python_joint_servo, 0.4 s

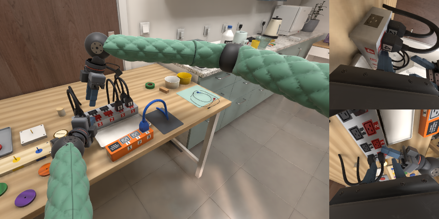R joints 71 72 -66 88 91 -77 -24, 816 -614 153, 26 20 -94, -61 79 0, 43. L joints 66 -21 -78 41 127 -25 -161, 825 -601 61, 11 -97 -23, 3 -23 97, 0. Torso joints 614. Camera 510 -87 511, 2 -81 -59, -100 -6 4
right.servo_j([1.232, 1.249, -1.148, 1.535, 1.591, -1.352, -0.411])
right.gripper.move(0.043)
left.servo_j([1.147, -0.362, -1.356, 0.711, 2.214, -0.431, -2.812])
left.gripper.move(0.000)
torso.move(0.614)

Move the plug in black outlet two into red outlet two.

right.servo_j([1.231, 1.149, -1.135, 1.314, 1.596, -1.377, -0.627])
right.gripper.move(0.036)
left.servo_j([1.155, -0.381, -1.389, 0.668, 2.204, -0.446, -2.789])
torso.move(0.612)
